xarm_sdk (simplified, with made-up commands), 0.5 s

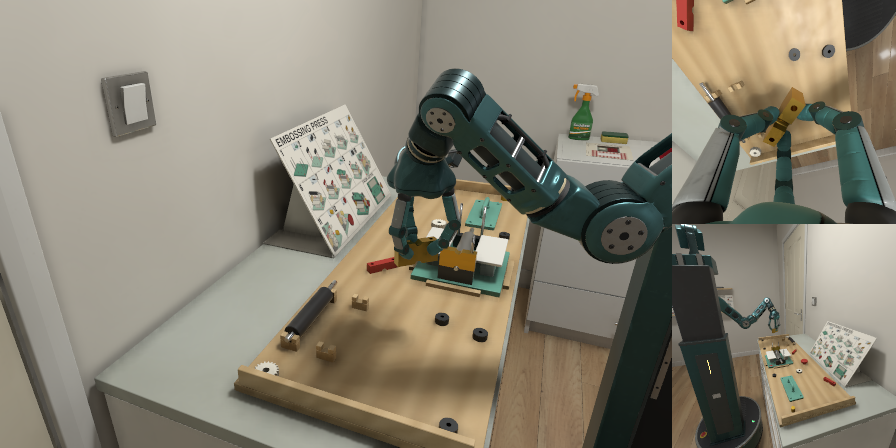R 154 -473 184, 0 1 -100, 76 64 0, 25, tips 0 -15 155, 20 12 152, -21 12 152. Base. Camera 814 -314 528, -83 -37 -42, -41 91 -1
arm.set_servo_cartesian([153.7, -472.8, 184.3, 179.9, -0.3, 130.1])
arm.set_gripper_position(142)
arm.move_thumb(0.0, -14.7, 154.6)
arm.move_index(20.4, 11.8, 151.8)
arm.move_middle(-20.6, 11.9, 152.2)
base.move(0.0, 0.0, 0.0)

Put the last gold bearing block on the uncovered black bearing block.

arm.set_servo_cartesian([150.1, -472.5, 185.8, 179.7, -0.1, 130.1])
arm.set_gripper_position(56)
arm.move_thumb(0.0, 8.9, 141.4)
arm.move_index(14.9, 8.7, 149.6)
arm.move_middle(-14.5, 8.5, 149.7)
base.move(0.1, 0.0, -9.5)
